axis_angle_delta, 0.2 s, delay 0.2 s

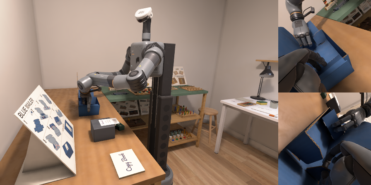R 507 -193 45, 43 -1 -90, 9 100 3, 0, tips 18 36 108, 24 50 108, 6 45 64, -14 43 56. L 483 35 64, -1 0 -100, 4 100 0, 73, tips 17 -4 124, 28 -93 125, 6 -92 125, -13 -40 67. Base. Camera 551 1112 452, -37 -89 -25, -93 37 4

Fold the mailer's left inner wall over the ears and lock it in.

right position: -0.1 0.1 -0.3; rotation: -0.41 0.86 0.30 0.4; thumb: 0.4 1.5 -0.6; index: -0.1 -1.7 -1.5; middle: 0.0 0.0 0.0; ring: 0.0 0.0 0.0
left position: 0.1 0.9 0.0; rotation: 0.93 0.35 0.07 0.1; gripper: 8.7; thumb: 0.0 0.8 0.0; index: 0.1 -0.9 0.0; middle: 0.0 -0.7 0.1; ring: 0.0 0.0 -0.1
base: 0.0 0.0 0.0
